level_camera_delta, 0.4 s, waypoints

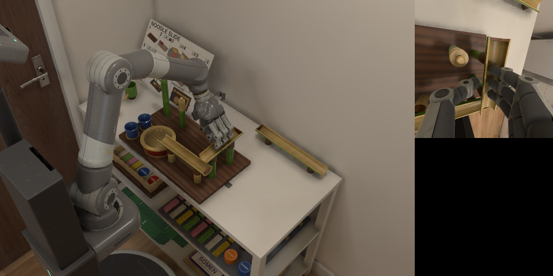R 36 1200 1168, 31 90 -30, 65 -43 -63, 18, tips 0 -22 175, 30 20 178, 0 20 178, -30 20 178. Base. Camera 1371, 0 71 70, 100 0 0

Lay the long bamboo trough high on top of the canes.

R511451502500492500501t500500500i500500500m500500500r500500500 B500500500
